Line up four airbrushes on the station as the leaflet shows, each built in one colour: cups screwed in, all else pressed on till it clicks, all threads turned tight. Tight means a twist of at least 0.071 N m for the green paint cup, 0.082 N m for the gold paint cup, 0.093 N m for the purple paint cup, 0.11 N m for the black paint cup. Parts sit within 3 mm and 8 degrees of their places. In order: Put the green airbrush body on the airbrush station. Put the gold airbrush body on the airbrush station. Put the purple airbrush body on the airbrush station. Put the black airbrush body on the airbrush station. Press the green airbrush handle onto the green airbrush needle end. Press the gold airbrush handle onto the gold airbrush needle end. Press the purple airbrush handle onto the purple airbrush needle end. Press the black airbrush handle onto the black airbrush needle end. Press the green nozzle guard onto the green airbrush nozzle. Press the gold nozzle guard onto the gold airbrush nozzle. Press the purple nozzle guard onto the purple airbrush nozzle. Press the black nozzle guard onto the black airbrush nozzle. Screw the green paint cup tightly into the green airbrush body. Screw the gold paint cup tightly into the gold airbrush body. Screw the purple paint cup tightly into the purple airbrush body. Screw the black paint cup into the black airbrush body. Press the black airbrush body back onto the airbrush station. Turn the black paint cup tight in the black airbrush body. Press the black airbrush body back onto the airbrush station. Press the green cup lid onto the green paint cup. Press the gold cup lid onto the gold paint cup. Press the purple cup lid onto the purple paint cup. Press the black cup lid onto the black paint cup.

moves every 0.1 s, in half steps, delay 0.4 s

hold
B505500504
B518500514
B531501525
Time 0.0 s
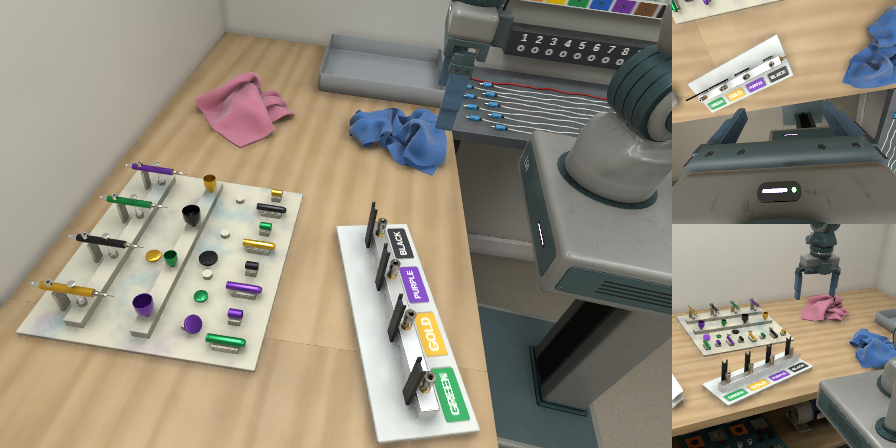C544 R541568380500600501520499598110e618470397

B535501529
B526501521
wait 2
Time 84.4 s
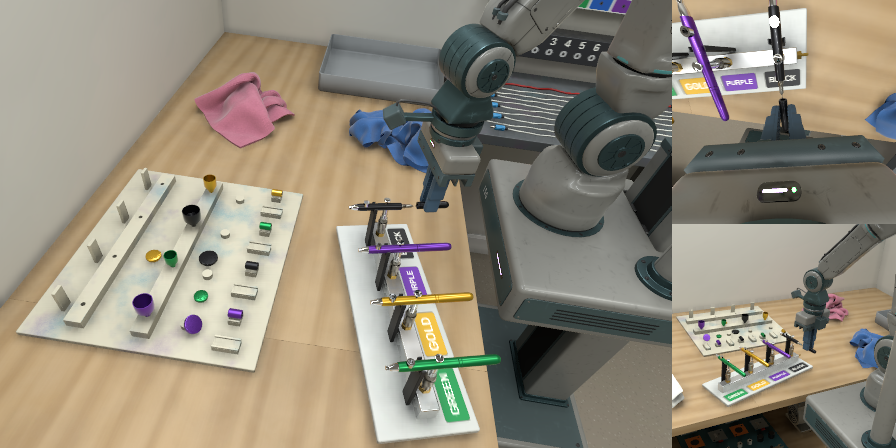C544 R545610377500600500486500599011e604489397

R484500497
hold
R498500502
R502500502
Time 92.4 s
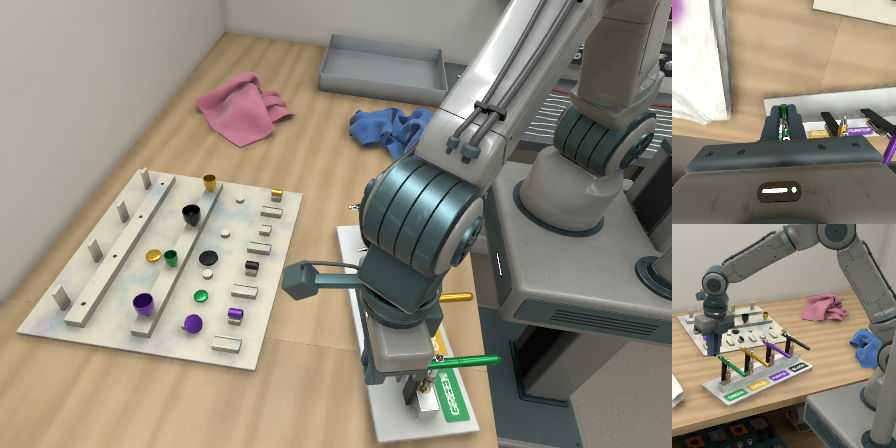C544 R519611307500600499488501599012e567508366

R506496501500498500500
R510496502
R512498502
R516498503
R516500503
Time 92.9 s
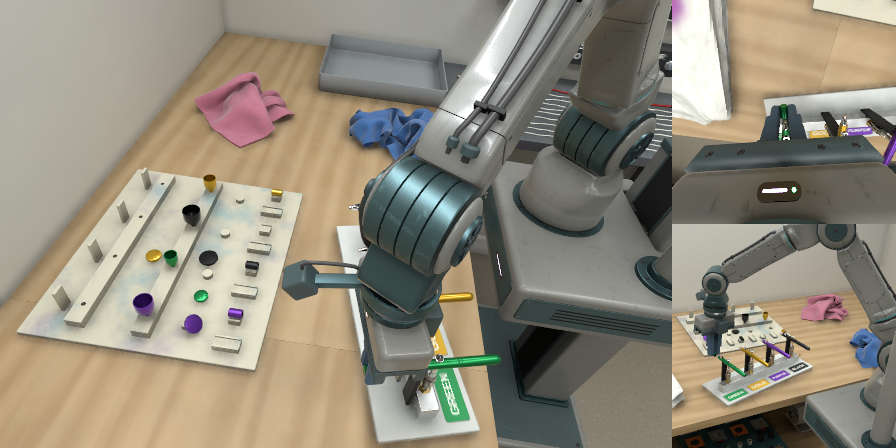C544 R519611307500600499488501599012e567508366

R516500503
R514500502
R510500502
hold
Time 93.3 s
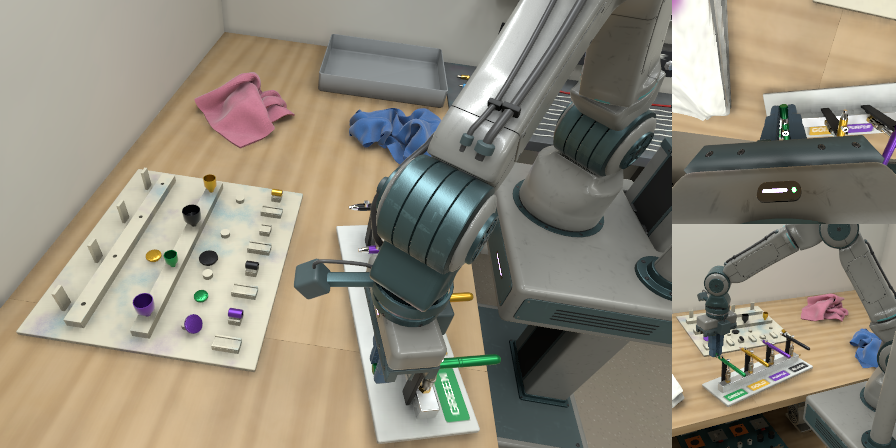C544 R522610307499600499487501599012e569507366

R500500500
R496500499
hold
hold
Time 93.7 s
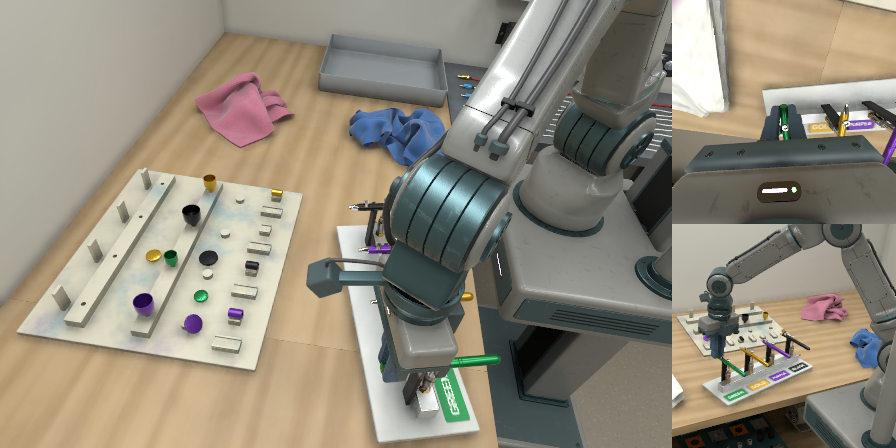C544 R523610308499600499487501599012e570506367

R500500500500500500500
hold
hold
hold
R500500500500500500513
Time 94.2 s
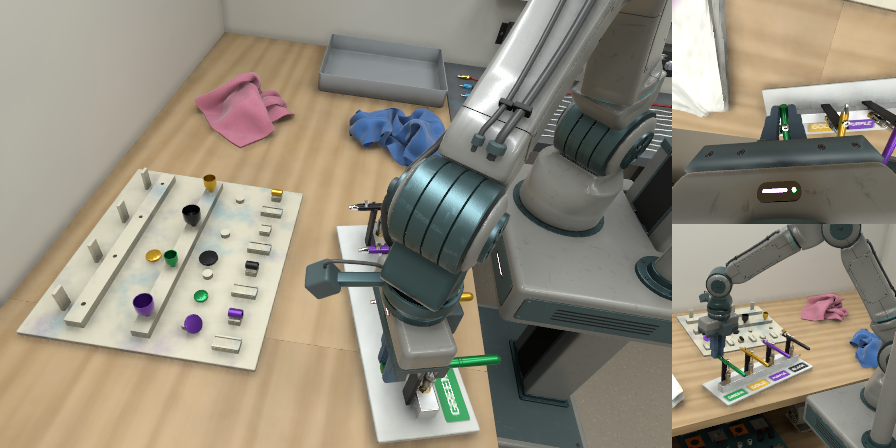C544 R523610308500600499487501599012e570506367

hold
hold
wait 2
R498492502
R495484505
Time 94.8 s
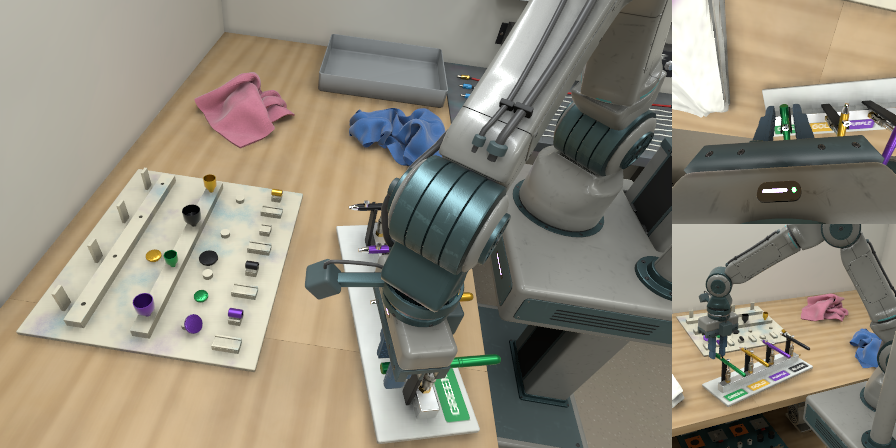C544 R523610308500600499487501599025e570506367

R486478522500502502500
R479478541500504502500
R469486568500506500500
R461496589500506500500
R455502600500508500500
R454502604500508500500
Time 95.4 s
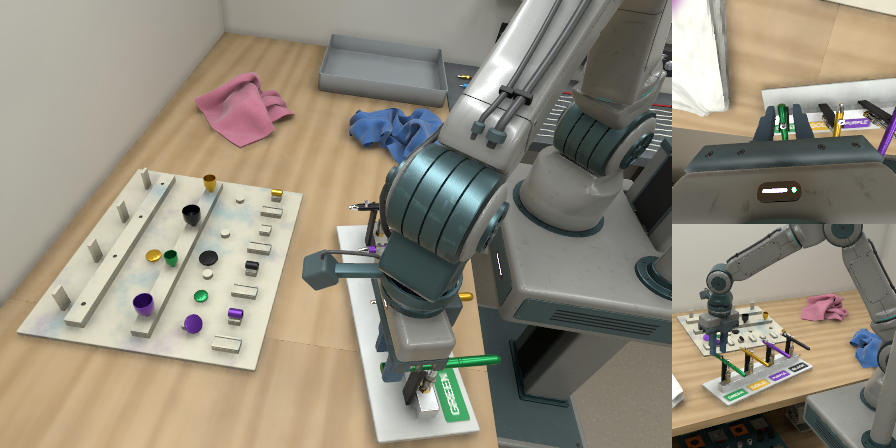C544 R522608309499600499488500599025e571505368

R452502604500508500500
R452502606502508500500
R454500606502508498500
R454500604500508498500
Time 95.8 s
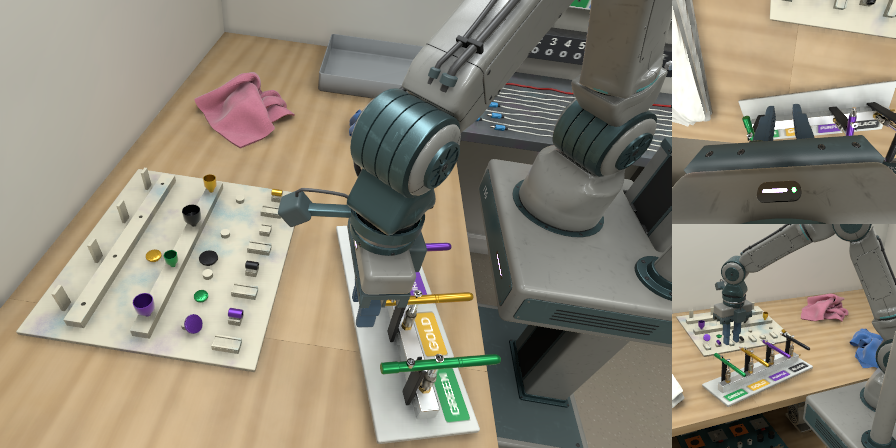C544 R515606326499600499492501600025e572502376

R452500604500508500500
R452502604502508502500
R455510602502508500500
R455520600500508500500
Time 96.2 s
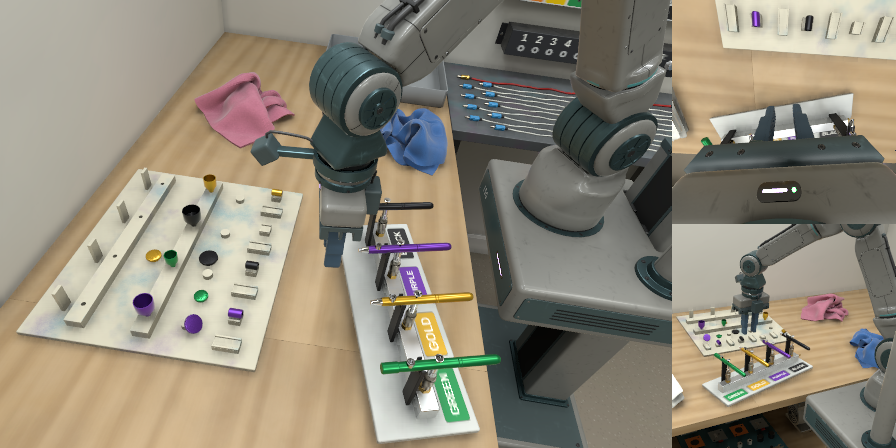C544 R506607348500600500498500600025e570500384

R455532598500508500500
R458540594500508500500
R461544591502506500500
R461542587502506500500
